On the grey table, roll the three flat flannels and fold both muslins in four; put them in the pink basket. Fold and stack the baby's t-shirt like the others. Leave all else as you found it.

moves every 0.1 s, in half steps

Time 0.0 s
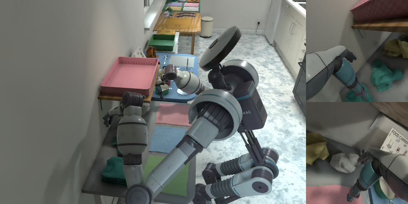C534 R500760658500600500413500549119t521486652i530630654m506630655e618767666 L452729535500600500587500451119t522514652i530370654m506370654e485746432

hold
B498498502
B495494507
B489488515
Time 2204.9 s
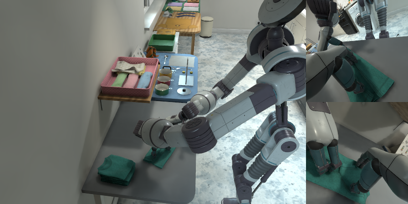C534 R526780575499600501413499550072t521512653i530604655m506604655e622740651 L511781539501600500423501437085t521494653i530390655m506389654e545672450

R500512500 L500510500
R500512500 L500510500
R500508500
hold
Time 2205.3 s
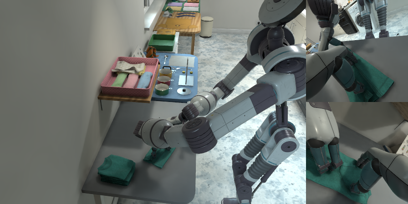C534 R526782575499600501413499550072t521512653i530604655m506604655e623740651 L511782539501600500423501437085t521495653i530389654m506389654e546672451

hold
R498502500
R498502500500498500500 L502508498t501501501
R492502499502490500500i499500500 L507508491500490498500m500500501
R486502497502480500500 L513508485500480498500e514496469
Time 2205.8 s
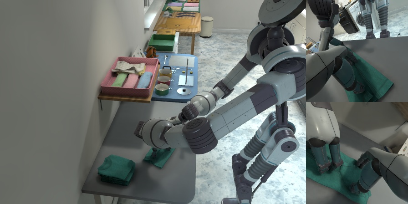C534 R525782575499600501411499546073t522511653i530604655m506604655e623740651 L511782539501600500425501434086t520496653i530389654m506389655e546672450

R480502495502474500500 L517508481502474498500e519494459
R480502495500474500500 L517508481502472500500t502500500i500501500
R480502495500474500500 L517508481500472500500t502495500i500504500m500502499
R478502496502474500500i501500500 L517508481500474498500t502489500i500508500m500504499
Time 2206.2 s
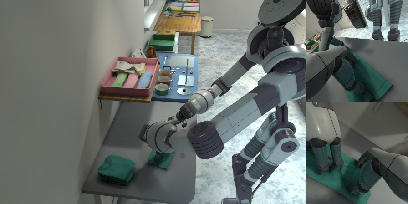C534 R522782573499600502404499529073t521511653i529604655m506604655e620737656 L515782536501600500439500421084t520495653i529391654m506390654e550670442

R478502494502472500500e480478525 L517508481502474498500t502486500i500510500m500506499
R479502491500472500500e480476525 L517508483502474500500t502490500m500505500
R477500492500472502500t499502500 L519508483500472500500t502494500m500505500
R479502489500474500500 L521508487502472498500i500505500m500505500
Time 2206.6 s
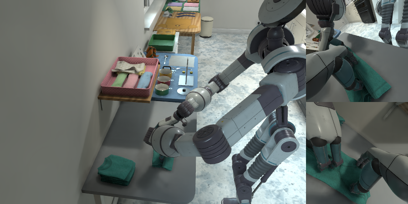C534 R518782572499600503401499510073t522511653i530604655m506604655e615733660 L518782533500600500455500411067t519484653i529397654m506396654e554669434

R479502489500474500500 L519508485502472498500t502499500
R479502489500474500500 L519508485502474498500t502500500m500503500e522490468
R479502487500472502500 L519508487500474500500i501503500
R479502487500474502500 L517508487500476500500m500502500
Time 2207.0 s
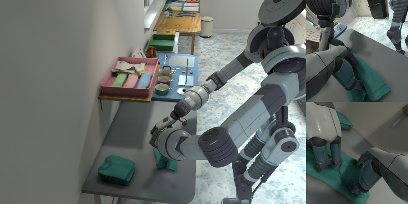C534 R514782569499600504400499492072t522512653i530604655m506604655e611729662 L521782531500600501472501404064t519484653i529399654m506399654e558667428

R487502493500482500500 L511508491502484500500
Rt498502501
R498502500 L504508496500498498500i500503500
Ri500501500
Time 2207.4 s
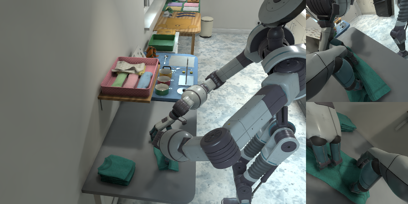C534 R513782568499600503401499487072t522512654i530604655m506604655e610728663 L522782531500600501477501403064t519484653i529399654m506400654e560666426

Rt498501500
R496502500500498502500t499501499i500498500m500499500 Lt502501500
R492502495500492502500t500506499i500494500m500497500 L506506494500492500500t502504501i500499501m500497501
R487502491502484502500t500511499i500491500m500495500 L511506491500484500500t502509501i500493501m500491501
R485500487502480500500m500495500 L515506491500478500500t502512500i501489500m500487500
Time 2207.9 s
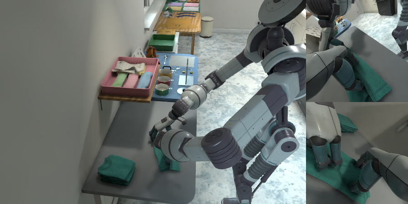C534 R512782567498600504402499482063t523517653i530599655m506601655e608727663 L523782530500600501482501402071t520488653i529396655m505397655e561665424

R483502485500478500500t499506500i500495500m500495500 L516506493500478498500t502510500i501490500m500489500
R483502483500478500500i500497500m500496500e476480508 L514506493500478500500t502508500i501492499m500492500
R485502485500478502500i500497500m500496500 L512504493500480500500t502505500i500495499m500495500
R485500485500480502500t500501500 L514504495502480500500i500496499e503482490
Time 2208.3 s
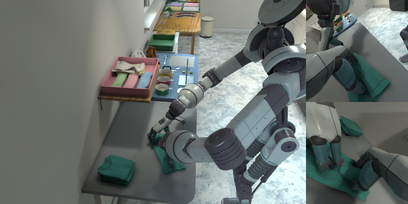C534 R509782564497600505406499467052t521522653i530593655m506595655e603723664 L525782529500600501497501400092t521498653i530386654m505385655e563662421

R487502483500480500500m500497500 L514504495502478500500m501498500e500480494
R487500481500478500500i500499500 L514504495500478500500t501497501i500503501m500501500
R487502481500478500500 L512504495500478500500t501491501i500508501m500503500
R487502483500478500500i500499500m500499500 L514504497500478500500t501486501i500511501m500505500e511498489
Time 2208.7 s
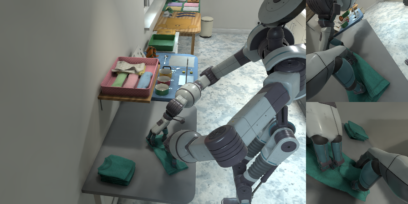C534 R506782561496600505412499453050t521522653i530592655m506593654e599720664 L528782528500600501512501401090t520497654i530387655m506386654e563658420

R487502481500480500500 L514504497500478500500t502483500i500512500m500506500e525518480
R487502481500480502500 L514506497502478498500t502488500i500508500m500505500
R489502479500480500500 L512506495502478500500t501495500m500505500
R487500481500478500500 L512506495500478500500t502498500i500505500m500505500
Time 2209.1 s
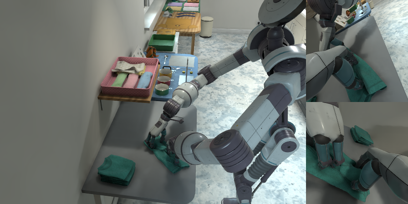C534 R504782557495600505420499441049t521521653i530591655m506592654e594717663 L530782528500600501527501404068t520483654i530396655m506392654e568661416

R487502483500480500500 L512506497500480500500m500505500
R493502488498488500500 L508506497502486500500m500504500
R498500494498496500500 Lt501501500i500503500m500503500
Lm500502500
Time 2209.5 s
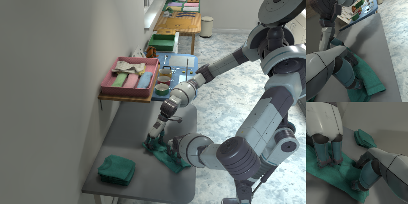C534 R502782554495600504426499433049t522522653i530591654m506592654e591715662 L531782528500600501536501407063t520482654i530399655m506398655e573666413

R500502500 Li500503500m500502500
L502506498500500500500
hold
R500502500
R500504500
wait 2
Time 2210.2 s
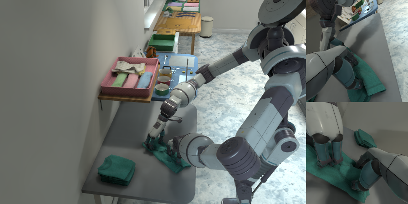C534 R502782554495600504425499433049t522522653i530591654m506592654e591715662 L531782528500600501536501407062t520482654i530400655m506399655e573666413

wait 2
R500500500t500499500i500502500m500501500 L502504498t501503500i500501500m500499500
R500498500t500494500i500507500m500507500 L502500498t501508500i500495500m500494500
Rt500490500i500513500m500512500 Lt501512500i500490500m500490500
R498498500t500490500i500512500m500512500 Lt501512500i500490500m500490500
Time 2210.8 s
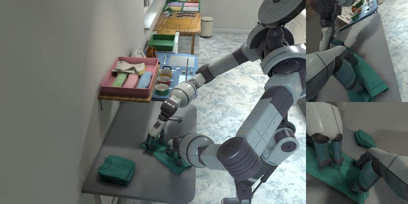C534 R502782554495600504425499433065t522515653i530601655m506601655e591715662 L531782528500600501536501407079t521491654i530392655m506392655e573666413

Rt500492500m500507500 Lt501509500i500492500
R500500500t500494500 Lt501506499i500495499
Rt500498500
Lt500501500i500499500m500501500
Rt500501500 Lt500494501i500503501m500503500
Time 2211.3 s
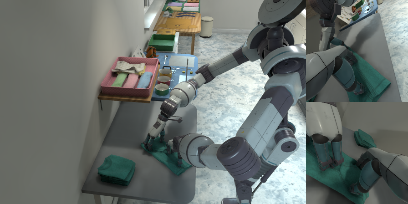C534 R502781554495600504426499433076t522509653i530605655m506606654e591715662 L531782528500600501536501407091t521498653i530386654m506388655e573666413

Lt500491501i500505501m500504500
Rt500501500
Lt500496500m500501500
Lt500499500
Lm500501500
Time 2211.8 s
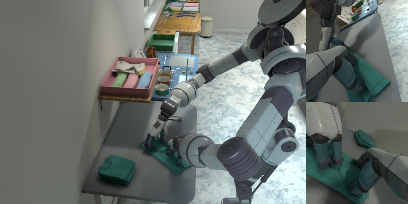C534 R502781554495600504426499433075t522510653i530605655m506606654e591715662 L531782527500600501536501407079t522490654i530390655m506391655e573666413

R500502498500498500500 L500502500500498500500t500501500
R497502492500492500500 L504502500500492500500t500502500i500500499
R493502484500484502500 L508502499500486500500
R491500479502480502500e473480492 L508502499500482500500
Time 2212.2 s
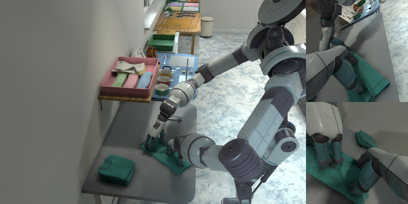C534 R501782553494600504429498429075t522510653i530605655m506606654e590714661 L532782528500600501541501409080t521492654i530390655m506392655e576668412

R493500478502480500500e471478490 L506502500500480500500
R491500479500482500500e473480490 L506502500500480502500
R493502480500482500500 L508502499500480502500
R493502480500482500500 L508502499500480502500
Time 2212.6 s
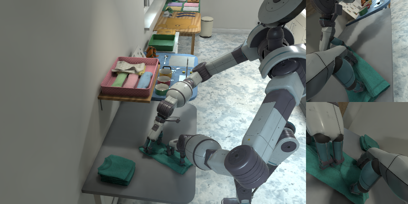C534 R500782548493600504439499420075t522510653i530605655m506606654e584710659 L533782528500600501553501415081t521492654i530390654m506392655e581674410

R494500478500480500500 L506502500500480500500
R494500476500480500500 L504502500500482500500
R493500478500480502500 L504502502500482502500
R494502478500482500500 L506502502500480502500
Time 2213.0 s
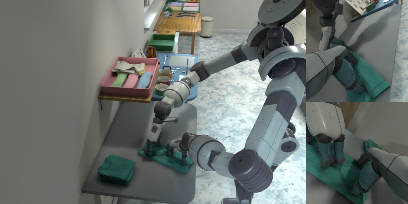C534 R498782544491600504451499413075t522510653i530605655m506606654e579707656 L534782528500600501564501423081t521492654i530390654m506392655e585678409

R496500478500482500500 L506502502500480500500
R496498476500480500500 L504502502500480500500
R494500478500480502500 L504502502500480502500
R494500476500480502500 L504502502500480502500
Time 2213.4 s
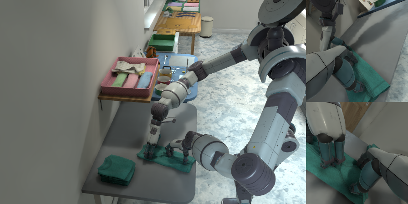C534 R498782539490600503464499407075t522510653i530605655m506606654e575704652 L535782528500600501574500433081t521493654i530390654m506392655e588682409

R496502476500482500500 L504502502500482502500
R498500476500482500500e480486477 L504502502500482500500
R498500478500482500500 L502502502500482500500
R499498484498488500500 L502502504500488500500
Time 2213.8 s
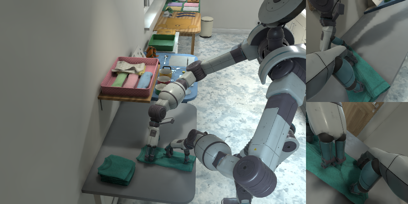C534 R497781534489599501476499403075t522510653i530605655m506606654e572702648 L536782528500600501582500443081t521493654i530390654m506392655e590685410

hold
hold
hold
hold
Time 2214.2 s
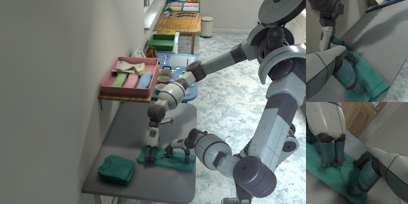C534 R497782534490599500478498402075t521510653i530605655m506606654e572702647 L536782529500600500583500445081t520493654i530390654m506392655e590686410

hold
R506502496500496500500 L506502500500496502500
R514502493502492500500 L514502501500492502500
R519502491502490500500 L520502503500490500500
R519500491500492500500 L520502503500492500500e504506500
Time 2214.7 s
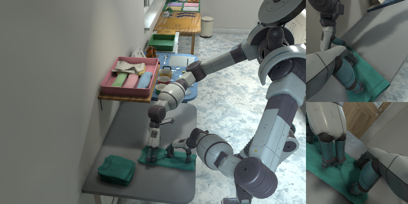C534 R499782533490599501483499402075t521510653i530605655m506606654e571702647 L538782529500600500586501449081t520493654i530390654m506392655e592688410

R517500491500492500500 L520502503500492500500
R517500491500492500500 L520502503500492500500
R518500493 L520502501
R520502495 L520502499
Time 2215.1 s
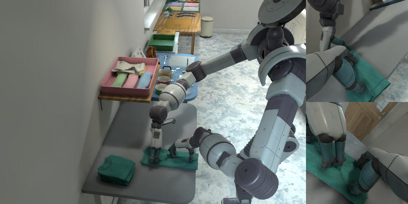C534 R503782531489599500487499401075t521510653i530605655m506606654e572703647 L542782529500600501588500453081t521493654i530390654m506392655e593689410

R520500499 L520502497
R520500499 L520502497
R518502499 L520502497
R518502497 L518502497
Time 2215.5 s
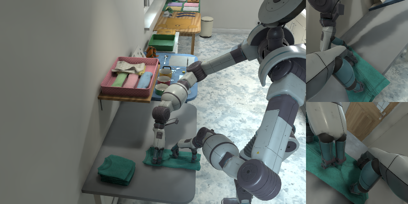C534 R507782530489599500487499401075t521510653i530605655m506606654e573704649 L546782529500600500588501453081t521492654i530390654m506392655e595689409

R512500497 L512502499
hold
hold
L500502500
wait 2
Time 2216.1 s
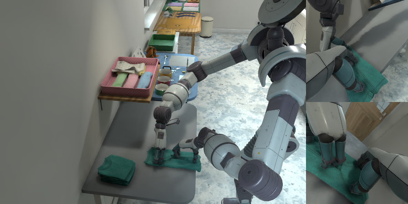C534 R509782530489599500487499401075t521510653i530605655m506606654e574704649 L548782528500600500588500453081t521492654i530390654m506392655e595689408

hold
hold
hold
Rt500501500
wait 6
R500496500 L500496500
R500488500 L500490500
R500482500 L500484500
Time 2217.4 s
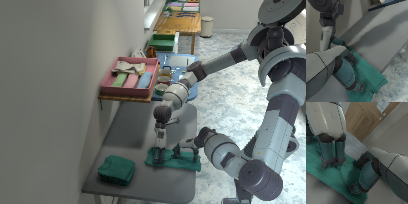C534 R509780530489599500487499401074t521511653i530605655m506606654e573704650 L548781528500600500588500453081t521492654i530390654m506392655e595689408

R502480500 L502480500
R504478500e493486509 L504476500t500503499i500499500m500497500
R506474500t500499500 L506472500t500504499i500498500m500495500
R510472501 L508472497m500496500
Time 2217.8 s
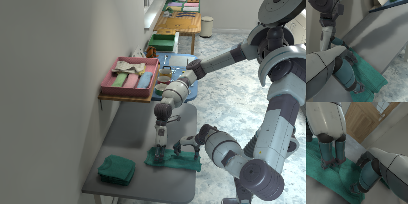C534 R510775530489599500487499401075t521510653i530605655m506606654e572701651 L549775528499600500588501453086t521495653i530389654m506389655e596687407

R514474503 L510474495e499482492
R512482503e487470513 L508484497
Re473450510
R500500500e464440504
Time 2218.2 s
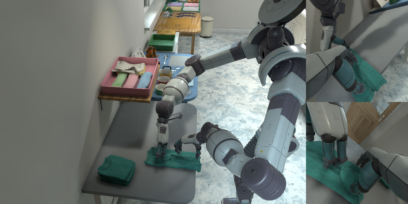C534 R511772531489599500487499401075t521510653i530605655m506606654e570695654 L550773528499600500588501453088t521496653i530388654m506388655e596684406

R500502498e466440502
Re466438498
Re468438496 L500498500
Re468440494
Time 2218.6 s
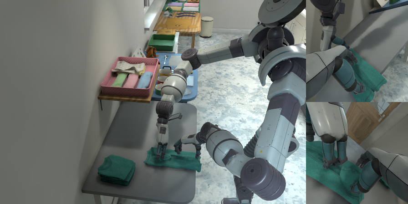C534 R511773530489599500487499401075t521510653i530605655m506606654e563683654 L550773528500600500588501453088t521496653i530388654m506388655e596684406

Re469440490
Re469438486
Ri500501500m500501500e473438486 Lt500497500i500502500m500501500
R511494507494508500500t500498500i500503500m500503500e491462509 L508496493504498506500i500501500m500500499
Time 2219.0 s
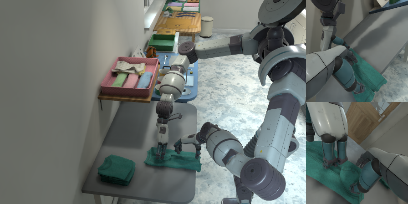C534 R511773530489599500487499401076t521510653i530606655m506606654e557671652 L550773528499600501588501453086t521495653i530389654m506388655e596684406

R527488514488518501500e519498543 L515490485509498511500t500493501i500505501m500502500
R542486523484526501500e545538569 L525488478511498515500t500498500i500502500m500501500
R548486525482528501500e565568578 L526490476513498517500t500499500
R548488527482528503500e581586577 L526494474513498517500t500501500m500502500
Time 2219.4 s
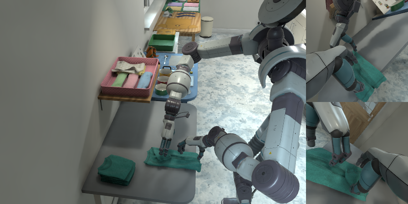C534 R520770534488599491469488406079t521508653i530608655m506609654e564676663 L554770524489599509588514455080t521492653i530392654m506389654e603681400

R546488525484528503500 L524494474513500517500
R546490525484528503500 L524494474511500517500m500502500
R546492527482528503500 L526494472511498515500
R546492527482528503500 L526494474513498515500
